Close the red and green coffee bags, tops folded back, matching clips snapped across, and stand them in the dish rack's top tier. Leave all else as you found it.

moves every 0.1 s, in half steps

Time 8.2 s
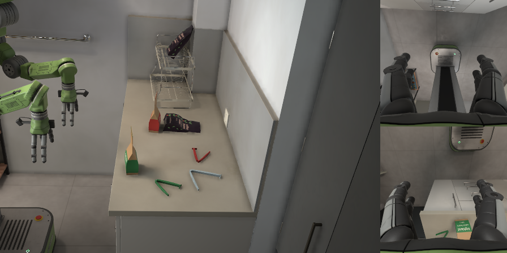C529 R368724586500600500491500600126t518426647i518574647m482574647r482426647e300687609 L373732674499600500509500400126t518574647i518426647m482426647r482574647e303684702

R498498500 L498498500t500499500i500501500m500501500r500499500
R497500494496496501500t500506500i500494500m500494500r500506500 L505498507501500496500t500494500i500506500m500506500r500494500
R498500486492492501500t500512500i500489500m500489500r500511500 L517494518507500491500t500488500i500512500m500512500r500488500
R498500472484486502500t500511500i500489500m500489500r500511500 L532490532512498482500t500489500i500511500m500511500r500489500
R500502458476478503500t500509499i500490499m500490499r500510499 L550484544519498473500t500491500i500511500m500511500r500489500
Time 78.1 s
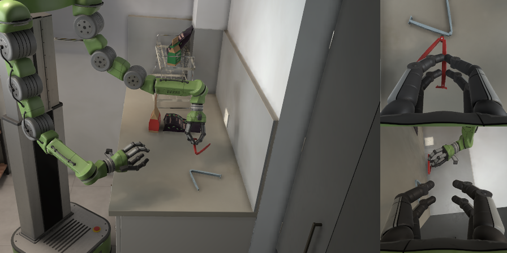C529 R471727596581498559504401490035t518475647i518526647m482525646r482475646e359706601 L526740649501590457400497492000t518507646i518494646m482490646r482512646e449681689

R579464490507522507500 L478410412509514507500e522464451
R579462490507522507500 L478410412509512509500
R577462490505520507500 L479408414509512509500
R577462490505520507500 L477410416511514509500
R578464492505522509500 L477412418509514507500
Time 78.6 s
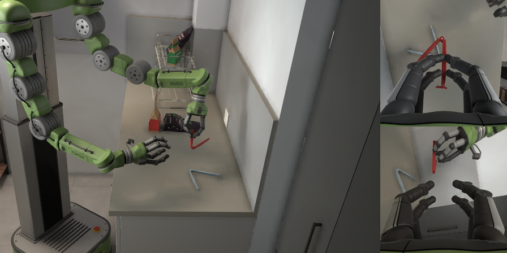C529 R493718593590501543509402483035t518475647i518526647m482525646r482475646e367704600 L521717626490594466401490503000t518507646i518494646m482490646r482512646e454668676

R574464492505520507500 L480422426507510507500
R563468492505518505500 L482436438507508505500
R548474494503514506500 L486452457504506503500
R532484498503510504500 L488468473503506504500
R514490500 L492482489
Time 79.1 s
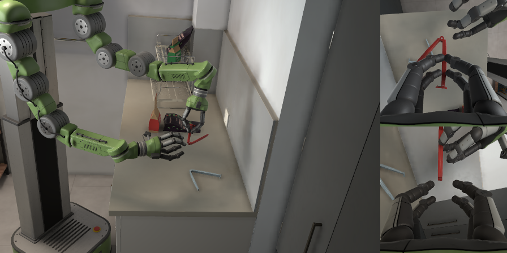C529 R507712591595504532511403479035t518475647i518526647m482525646r482475646e376700600 L518704613484594472401486509000t518507646i518494646m482490646r482512646e458654666

hold
hold
hold
hold
hold
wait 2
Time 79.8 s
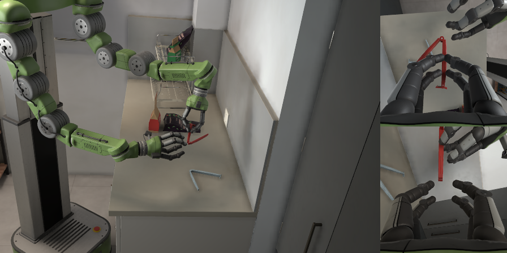C529 R507712591595504532511403479035t518475647i518526647m482525646r482475646e376700600 L517704613484594471401486509000t518507646i518494646m482490646r482512646e458653665

hold
B497502504
B488506516
B475513532
B463519548
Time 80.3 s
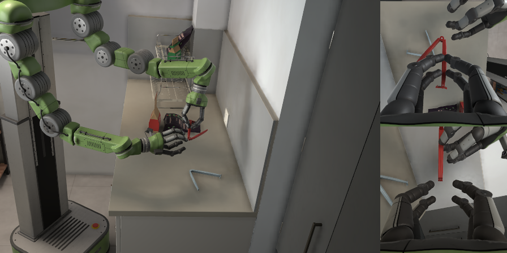C529 R508713605592504538513403479035t518475647i518526647m482525646r482475646e376700606 L517705628485595471401485503000t518507646i518494646m482490646r482512646e455653675

R492490519498500500500 B453523559
B447525567
B445526569
B448525567
R500502488 B454522559
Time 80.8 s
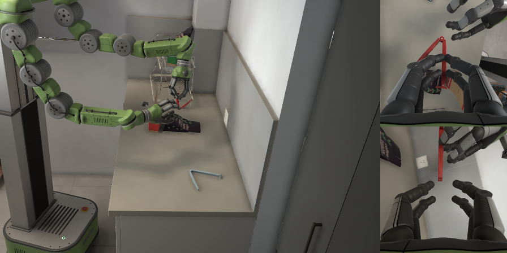C529 R498711674580504559517403484035t518475647i518526647m482525646r482475646e371700637 L500703698493594467403486479000t518507646i518494646m482490646r482512646e431653723

B463518548
B475513534
L503502492502500500500 B488506518
hold
hold
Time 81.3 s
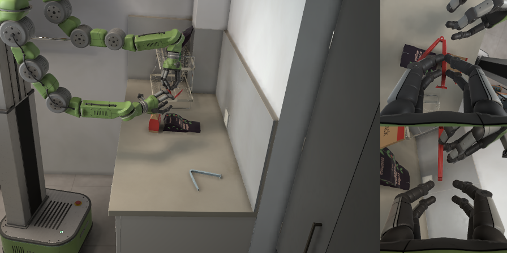C529 R491711693575504566519403485035t518475647i518526647m482525646r482475646e368700650 L491703718496594467405486471000t518507646i518494646m482490646r482512646e418653742

hold
hold
hold
hold
hold
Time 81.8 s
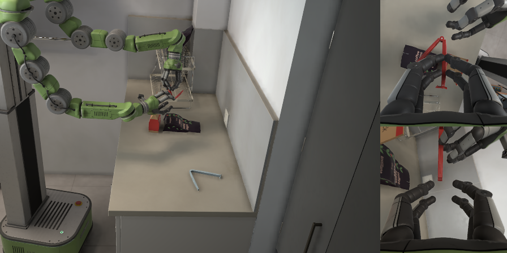C529 R491711693575504566519403485035t518475647i518526647m482525646r482475646e367700650 L492703717496594468405486471000t518507646i518494646m482490646r482512646e418654742

L498498498
hold
hold
hold
hold
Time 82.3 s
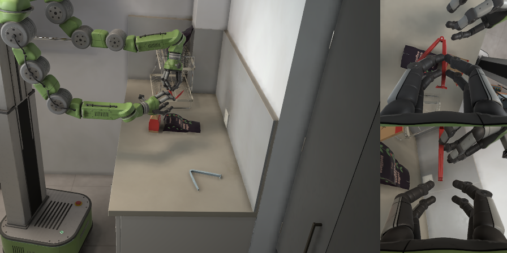C529 R492712692575504566519403485035t518475647i518526647m482525646r482475646e368700650 L493704717496595468405486471000t518507646i518494646m482490646r482512646e418653742

hold
hold
R507504507503500504500t500502500i500498500m500499500r500502500
R518510516507500507500t500505500i500495500m500496500r500504500
R523510519507500507500r500504500
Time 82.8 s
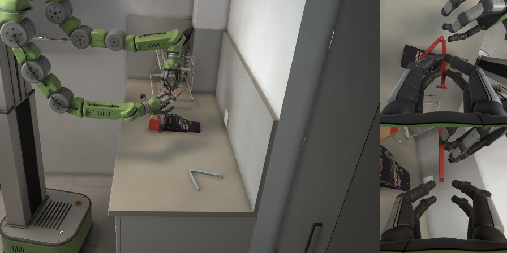C529 R494713695575505566522404482029t518478646i518523647m482523646r482477646e370699651 L492704717496595468405486471000t518507646i518494646m482490646r482512646e418653742

R523508519505500505500t500505500i500495500m500496500r500504500
R521504519t500505500i500495500m500496500r500504500
R514500516t500505500i500495500m500496500r500504500
R505498509t500505500i500495500m500496500r500504500
Rt500505500i500495500m500496500r500504500
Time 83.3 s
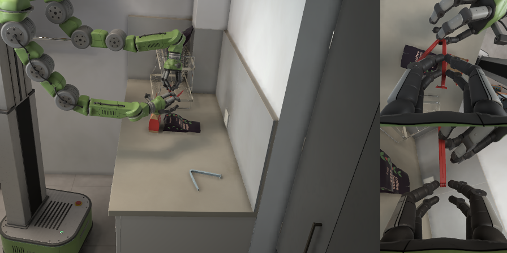C529 R499714699575505566524405481015t518485646i518516647m482518646r482482646e376696652 L493704717496595468405486471000t518507646i518494646m482490646r482512646e418653742

R498498498t500505500i500495500m500496500r500504500
Rt500504500i500495500m500496500r500504500
Rt500501500i500499500m500496500r500504500
Rm500496500r500504500
Rt500502499i500496499m500499500r500501500 L496498501
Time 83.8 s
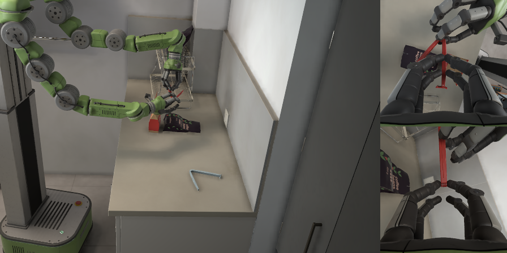C529 R499714699575505566524405481009t518488647i518514647m482512646r482488646e376696652 L493704717496595468405486471000t518507646i518494646m482490646r482512646e418653742

Rt500506498i500491497m500495498r500505498
Rt500509496i500486494m500491495r500509495
Rt500510496i500485494m500490495r500511495
Rt500510496 Lt500499500i500502499m500503499r500497499
Rm500494498 Lt500503500i500497500m500499500r500500499
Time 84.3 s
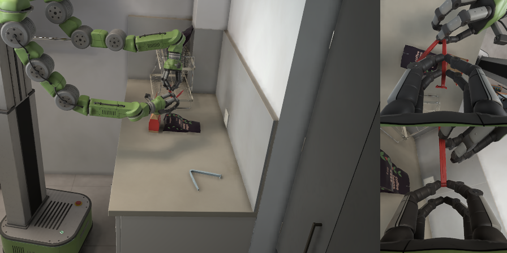C529 R499714699575505566524405481005t518490646i518511647m482506643r482494643e376696652 L493704717496595468405486471000t518508646i518494646m482489646r482512646e418653742

Lt500508500i500491500m500495500r500504500
Lt500509501i500489501m500494501r500505501
hold
Lm500497500
L498490498
